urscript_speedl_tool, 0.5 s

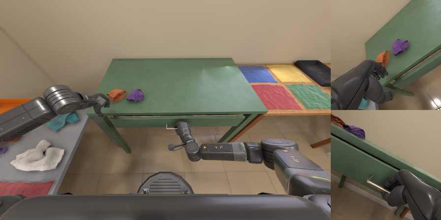R 69 658 350, -24 85 46, -1 -48 88, 0, tips 14 42 123, 20 50 123, 4 49 122, -13 49 122, -27 51 109. L -301 458 345, 0 100 0, 0 0 -100, 46, tips 15 -16 124, 21 -78 126, 4 -77 125, -12 -78 122, -28 -80 109. Base. Head 0 52. Camera 1417, 0 80 60, 100 0 0

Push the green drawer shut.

speedl(in_tool([-0.001, 0.010, 0.003, 0.00, 0.00, 0.00]), a=5) # right
rq_move(255) # right
set_thumb([0.000, 0.000, 0.000]) # right
set_index([0.000, 0.000, 0.000]) # right
set_middle([0.000, 0.000, 0.000]) # right
set_ring([0.000, 0.000, 0.000]) # right
set_little([0.000, 0.000, 0.000]) # right
speedl(in_tool([0.000, 0.000, 0.000, 0.00, 0.00, 0.00]), a=5) # left
rq_move(133) # left
set_thumb([0.000, 0.000, 0.000]) # left
set_index([0.000, 0.000, 0.000]) # left
set_middle([0.000, 0.000, 0.000]) # left
set_ring([0.000, 0.000, 0.000]) # left
set_little([0.000, 0.000, 0.000]) # left
set_base([0.000, 0.000, 0.000])
set_head([0.00, 0.00])
